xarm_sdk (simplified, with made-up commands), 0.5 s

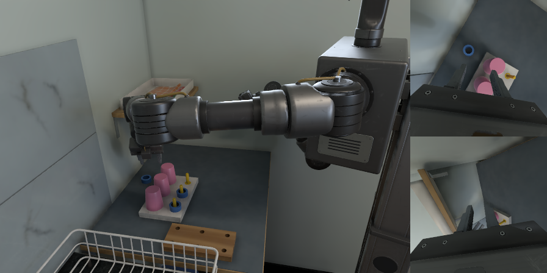R 522 -156 1064, 82 27 -50, -47 -15 -87, 25. L 674 192 980, 26 -38 -89, -82 -57 0, 54. Base. Camera -3 888 1531, 48 -76 -44, -86 -52 -3
right.set_servo_cartesian([521.9, -155.7, 1064.3, -119.9, 0.0, -72.0])
right.set_gripper_position(194)
left.set_servo_cartesian([673.5, 191.6, 979.5, 179.8, -27.6, -55.0])
left.set_gripper_position(418)
base.move(0.0, 0.0, 0.0)

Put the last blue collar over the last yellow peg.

right.set_servo_cartesian([521.9, -155.5, 1064.4, -119.9, 0.0, -72.0])
left.set_servo_cartesian([729.1, 176.2, 969.2, 179.9, -32.9, -66.8])
base.move(0.1, 0.0, 0.0)
